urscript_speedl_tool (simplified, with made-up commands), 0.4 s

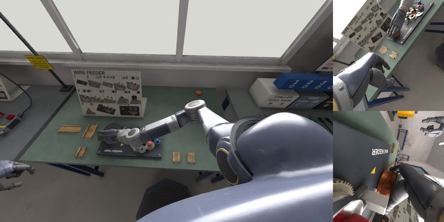R -313 597 312, -38 55 75, -89 1 -45, 96, tips 15 -22 117, 21 112 122, 4 116 120, -13 116 116, -28 113 96. L -553 504 64, 1 100 1, -43 2 -90, 17, tips 15 -24 125, 16 -69 126, 7 -43 74, -10 -41 66, -22 -39 59. Base. Head -26 52. Camera 635, 0 78 62, 100 0 0

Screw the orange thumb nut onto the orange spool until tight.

right: speedl(in_tool([-0.082, 0.000, -0.052, 0.00, 0.00, 0.00]), a=5)
right: rq_move(1)
right: set_thumb([0.000, 0.000, 0.000])
right: set_index([0.000, 0.000, 0.000])
right: set_middle([0.000, 0.000, 0.000])
right: set_ring([0.000, 0.000, 0.000])
right: set_little([0.000, 0.000, 0.000])
left: speedl(in_tool([0.000, 0.000, 0.000, 0.00, 0.00, 0.00]), a=5)
left: rq_move(212)
left: set_thumb([0.000, 0.000, 0.000])
left: set_index([0.000, 0.000, 0.000])
left: set_middle([0.000, 0.000, 0.000])
left: set_ring([0.000, 0.000, 0.000])
left: set_little([0.000, 0.000, 0.000])
set_base([0.000, 0.000, 0.000])
set_head([0.00, 0.00])
